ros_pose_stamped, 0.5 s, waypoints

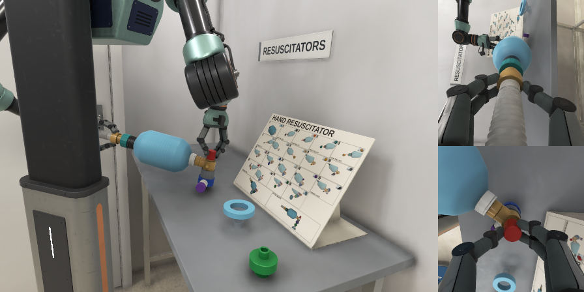R 232 -275 139, -3 10 -99, 74 -67 -9, 18, tips 0 -18 145, 12 17 146, -12 18 146. L 194 100 153, 24 -96 -15, -14 12 -98, 31, tips 0 24 144, 12 -25 146, -12 -24 145. Base. Camera -614 -578 396, 92 30 -25, 32 -95 4
right_pose: {position: {x: 0.2324, y: -0.2754, z: 0.1393}, orientation: {x: -0.913, y: -0.404, z: -0.005, w: 0.050}}
right_gripper: {position: 0.0178}
right_thumb: {thumb_x: 0.0000, thumb_y: -0.0176, thumb_z: 0.1447}
right_index: {index_x: 0.0115, index_y: 0.0168, index_z: 0.1463}
right_middle: {middle_x: -0.0115, middle_y: 0.0178, middle_z: 0.1464}
left_pose: {position: {x: 0.1937, y: 0.0998, z: 0.1530}, orientation: {x: -0.131, y: 0.748, z: -0.649, w: 0.046}}
left_gripper: {position: 0.0315}
left_thumb: {thumb_x: 0.0000, thumb_y: 0.0244, thumb_z: 0.1444}
left_index: {index_x: 0.0115, index_y: -0.0246, index_z: 0.1456}
left_middle: {middle_x: -0.0115, middle_y: -0.0237, middle_z: 0.1454}
base: {forward: 0.0000, left: 0.0000, turn_left: 0.000}

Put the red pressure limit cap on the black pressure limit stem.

right_pose: {position: {x: 0.2353, y: -0.2771, z: 0.1366}, orientation: {x: -0.983, y: 0.164, z: 0.056, w: 0.053}}
right_gripper: {position: 0.0024}
right_thumb: {thumb_x: 0.0000, thumb_y: -0.0005, thumb_z: 0.1376}
right_index: {index_x: 0.0115, index_y: 0.0011, index_z: 0.1405}
right_middle: {middle_x: -0.0115, middle_y: 0.0034, middle_z: 0.1411}
left_pose: {position: {x: 0.1939, y: 0.0995, z: 0.1536}, orientation: {x: -0.132, y: 0.747, z: -0.650, w: 0.046}}
left_gripper: {position: 0.0169}
left_thumb: {thumb_x: 0.0000, thumb_y: -0.0145, thumb_z: 0.1235}
left_index: {index_x: 0.0115, index_y: 0.0092, index_z: 0.1297}
left_middle: {middle_x: -0.0115, middle_y: 0.0081, middle_z: 0.1305}
base: {forward: -0.0001, left: 0.0000, turn_left: 0.000}
